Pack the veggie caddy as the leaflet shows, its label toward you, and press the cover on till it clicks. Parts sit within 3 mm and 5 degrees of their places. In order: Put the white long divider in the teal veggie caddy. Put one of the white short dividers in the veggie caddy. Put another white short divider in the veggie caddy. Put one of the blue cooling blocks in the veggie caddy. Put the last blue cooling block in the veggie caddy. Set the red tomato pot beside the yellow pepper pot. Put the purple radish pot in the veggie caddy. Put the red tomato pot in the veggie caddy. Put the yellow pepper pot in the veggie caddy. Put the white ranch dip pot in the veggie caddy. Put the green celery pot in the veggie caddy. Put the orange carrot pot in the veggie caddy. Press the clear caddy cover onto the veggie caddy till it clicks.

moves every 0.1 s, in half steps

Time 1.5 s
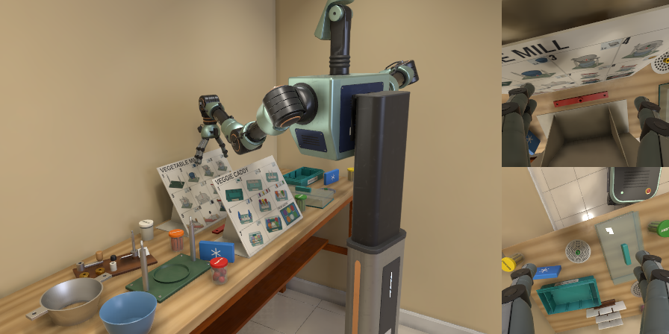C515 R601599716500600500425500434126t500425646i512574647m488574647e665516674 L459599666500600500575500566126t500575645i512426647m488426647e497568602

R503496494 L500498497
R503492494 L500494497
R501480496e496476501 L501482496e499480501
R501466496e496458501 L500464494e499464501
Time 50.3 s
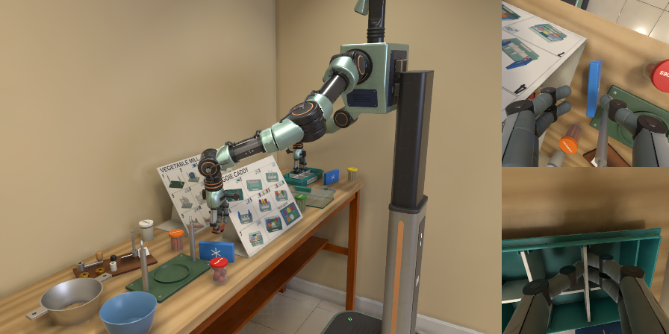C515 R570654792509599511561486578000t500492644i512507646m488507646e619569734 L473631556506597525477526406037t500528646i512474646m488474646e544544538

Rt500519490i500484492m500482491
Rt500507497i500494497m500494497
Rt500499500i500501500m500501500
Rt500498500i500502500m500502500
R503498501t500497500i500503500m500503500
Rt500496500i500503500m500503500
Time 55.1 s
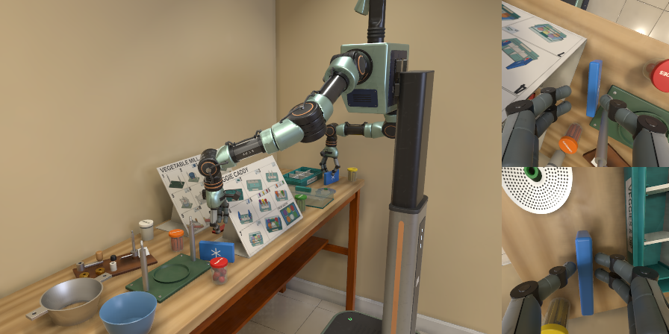C515 R607649767497600503430496571022t500480645i512520647m488519647e674580721 L473631556506597525477526406037t500528646i512474646m488474646e543544538

Rt500505500i500495500m500495500
Rt500504500i500495500m500495500
Rt500505500i500495500m500495500
Rt500501500i500499500m500499500
Rt500511495i500492496m500491496
Rt500522489i500484492m500483492
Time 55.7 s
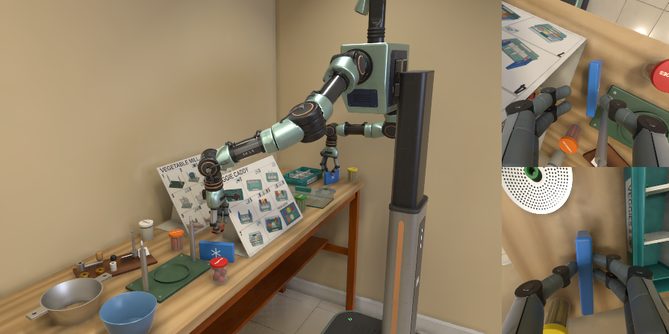C515 R607649767497600503430496571016t500483646i512516647m488516647e674580721 L473631556506597525477526406037t500528646i512474646m488474646e543544538

Rt500529484i500478489m500477489
R502494499t500527485m500478490
R502474499t500527485i500479491
R501448502
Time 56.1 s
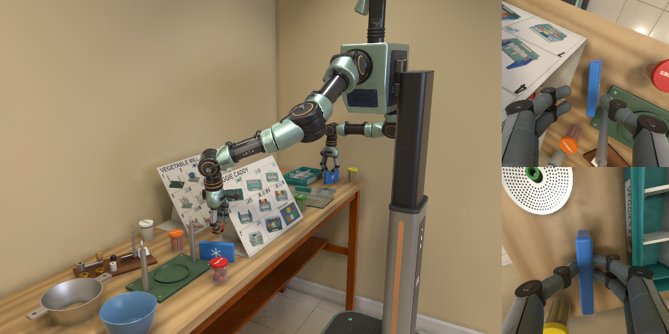C515 R607647767497600503430496571013t500485645i512515646m488515646e675579722 L473631556506597525477526406037t500528646i512474646m488474646e543544538

R489424513501506502500
R474408527505512504500
R456402548507520508500
R446406561508530509500
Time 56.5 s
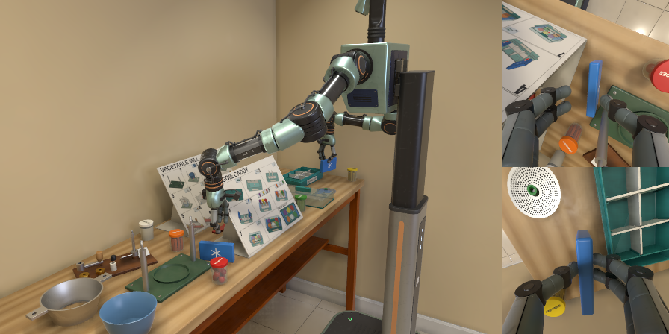C515 R602630772495600506436492576013t500485644i512515646m488515646e674576730 L473630556506597525477526406037t500528646i512474646m488474646e543544538

R443408575506544510500
R451420577502554508500
R464442576497564507500
R476472568490570503500
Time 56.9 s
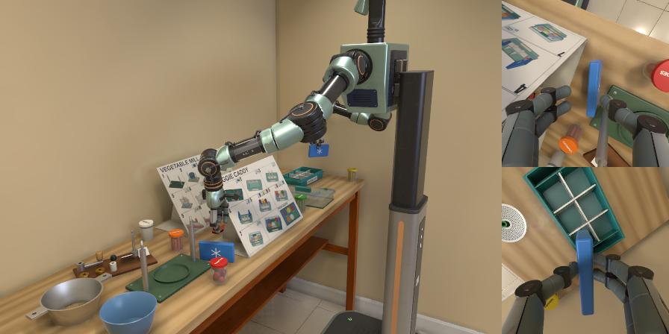C515 R591614788492599510468488594013t500485644i512515646m488515646e662573740 L473631556506597525477526406037t500528646i512474646m488474646e543544538

R491506559487572501500
R498530550486570499500
R503550543485568498500
R501558539484570496500
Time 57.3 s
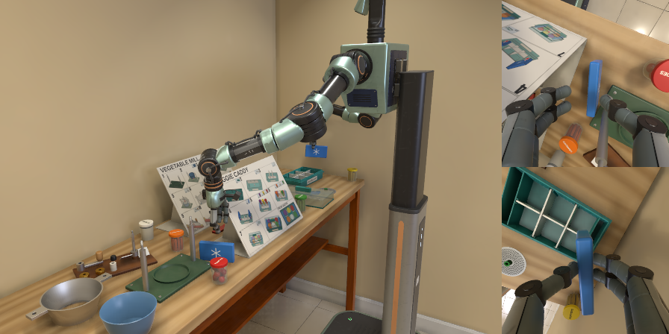C515 R589619798496600502517499599013t500485644i512515646m488515646e651570745 L473631556506597525477526406037t500528646i512474646m488474646e544544538

R495558534486566497500
R488550531490560499500
R483534527496548500500
R485516521498532501500
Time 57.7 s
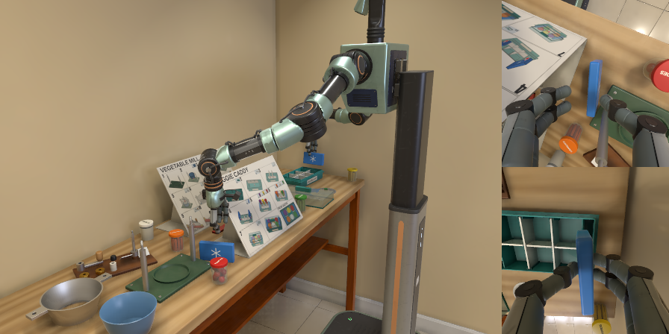C515 R586630805497600495556506582013t500485644i512515646m488515646e640566747 L473631556506597525477526406037t500528646i512474646m488474646e544544538

R491504512501516502500
R499498503
hold
hold
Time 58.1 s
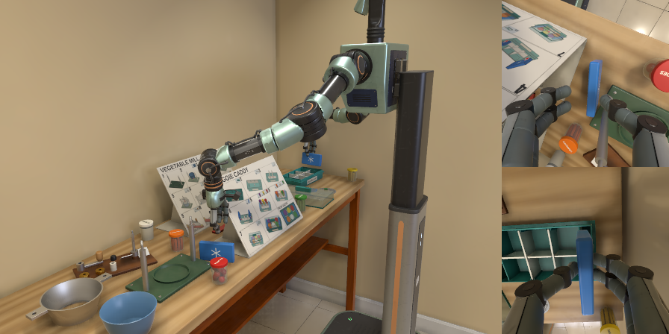C515 R585631806496600495562506578013t500485644i512515646m488515646e638566748 L473631556506597525477526406037t500528646i512474646m488474646e544544538

R501510502
R501522502502498499500
R500524500
R502518499
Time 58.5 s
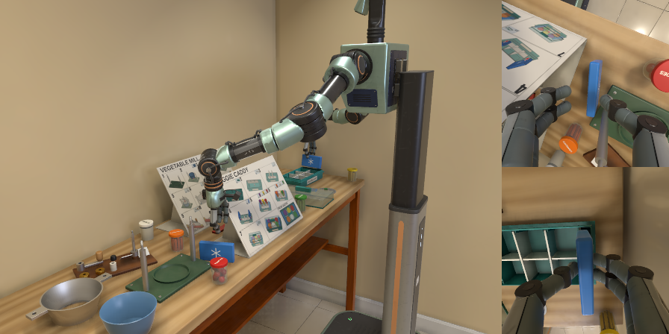C515 R585635807497600496561505579013t500485644i512515646m488515646e637565747 L473631556506597525477526406037t500528646i512474646m488474646e544544538

R503512501
R504508500
R507502503
R508500505
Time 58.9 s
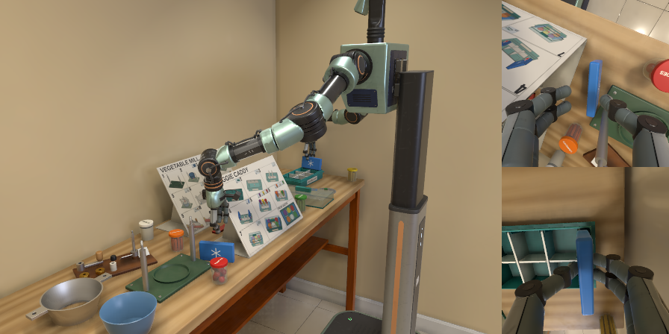C515 R585637807497600496561505579013t500485644i512515646m488515646e636565747 L473631556506597525477526406037t500528646i512474646m488474646e544544538

R505502504503500498500
R502504499506500494500
R499510494509500492500
R497516490509500492500t500526486m500477489
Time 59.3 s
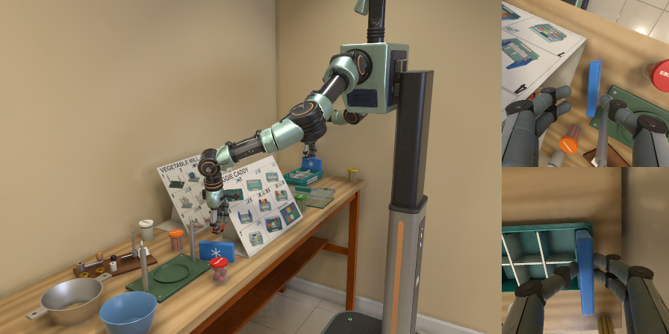C515 R585638807500600500561500579013t500485644i512515646m488515646e635566746 L473631556506597525477526406037t500528646i512474646m488474646e544544538

R497526490509500492500
R499532494
R500532496503500498500
R502526499
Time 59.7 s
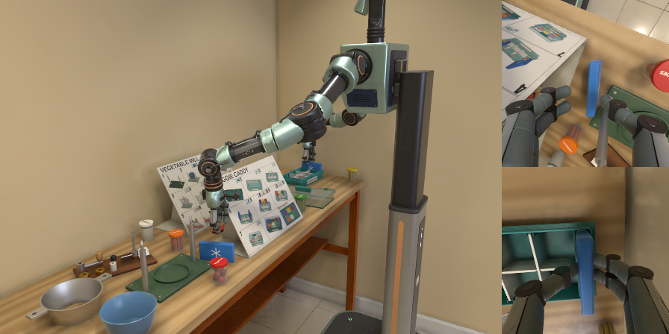C515 R584645806503600504561495579013t500485644i512515646m488515646e632567744 L473631556506597525477526406037t500528646i512474646m488474646e544544538

R502518499
R502510499
hold
hold
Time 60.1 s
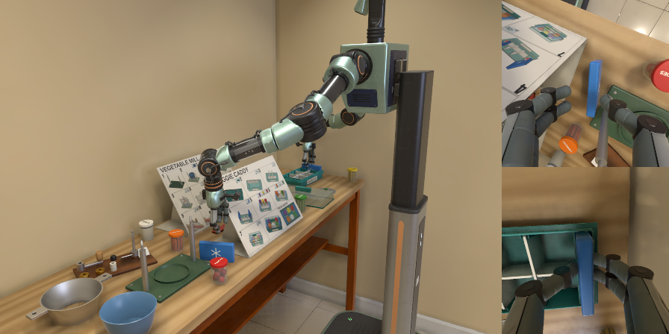C515 R584648806503600505561494579013t500485644i512515646m488515646e631567744 L473631556506597525477526406037t500528646i512474646m488474646e544544538

hold
Rt500514494i500489496m500488495 L501496495495498508500
Rt500501500i500499500m500499500 L500494493489496516500
Rt500499500i500501500m500501500 L506494499488498519500
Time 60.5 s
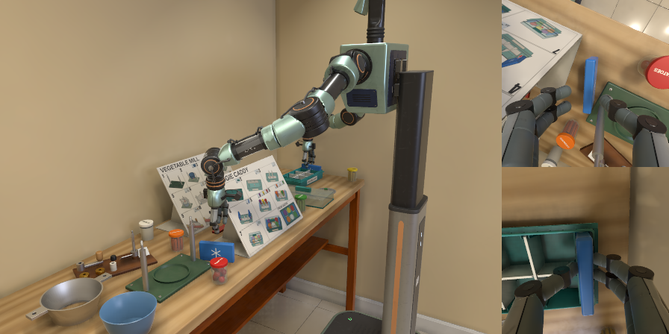C515 R584648806503600504561494579015t500483645i512516647m488516647e631567744 L472630555499598520477519405037t500528646i512474646m488474646e545540535

R504492500t500498500i500503500m500503500 L512496509493500516500
R504472500t500497499i500504499m500504499 L513498511497500511500
R505450497t500492500i500508500m500509500
R512438477501502497500t500483500i500516500m500516500
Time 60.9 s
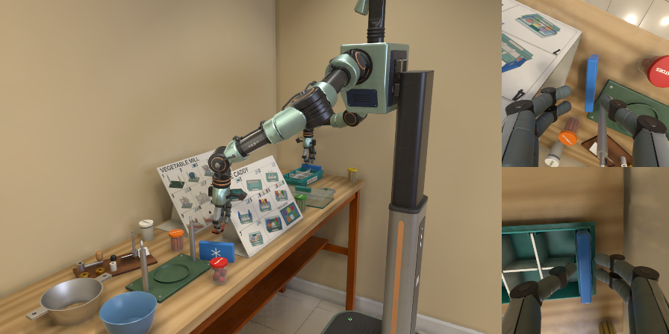C515 R585641805503600505561494579027t500478645i512522646m488522646e633568744 L474630556493598518476516404037t500528646i512474646m488474646e546533531

R523442449500504493500t500477501i500522501m500522501 L502496499
R534468418503504493500t500480500i500519500m500519500
R543496397507504496500t500488500
R547514380508502502500
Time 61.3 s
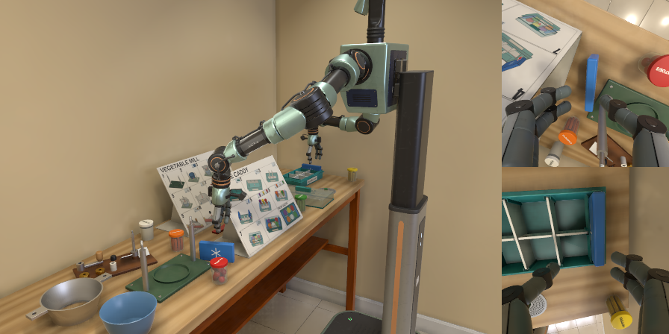C515 R591636788507599509563489577069t500456645i512542647m488542647e647577735 L474630556493598518476516404037t500528646i512474646m488474646e546533531

R547512373510500508500
R547508373507500515500
R546502376503500517500i500501500
R550496378499498514500
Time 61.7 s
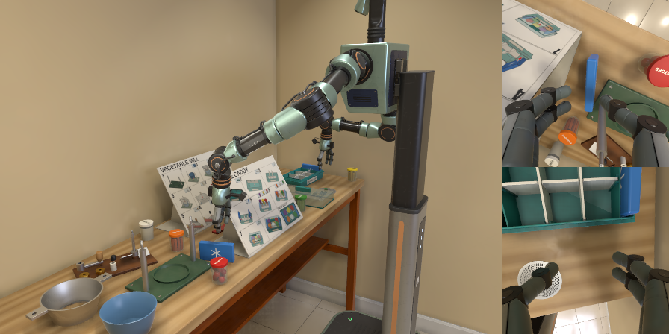C515 R601637763497599514564491576071t500456645i512543646m488543647e669583717 L474630556493598518476516404037t500528646i512474646m488474646e546533531

R554492381494498513500
R558486383491498512500
R560480384487500510500
R561476388485502507500
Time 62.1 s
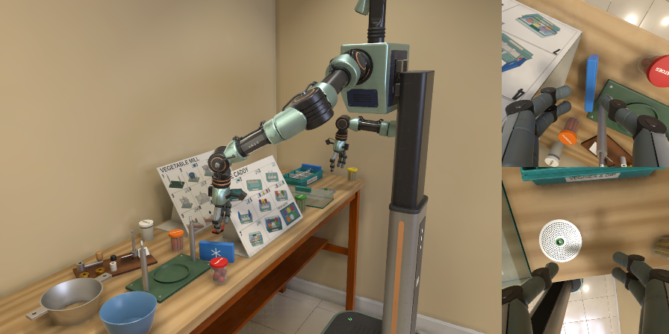C515 R612634738489599508564501577071t500455645i512544646m488544647e689578703 L474630556493598518476516404037t500528646i512474646m488474646e546534531

R565472388483502503500
R561470397481502500500
R558468406480502498500
R546474430485500498500
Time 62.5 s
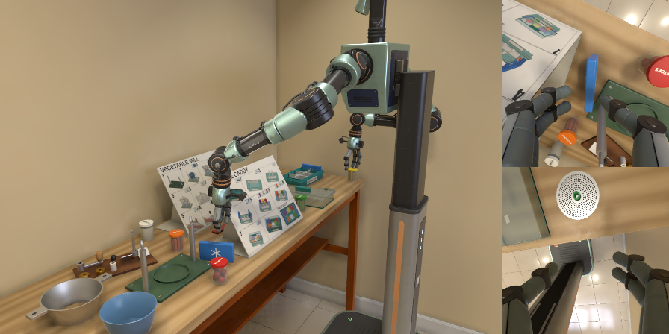C515 R625627718489599496565510575071t500455645i512544646m488544647e704569694 L474630556493598518476516404037t500528646i512474646m488474646e546534531

R535482450489500497500
R521490473492500498500
R508496490
hold
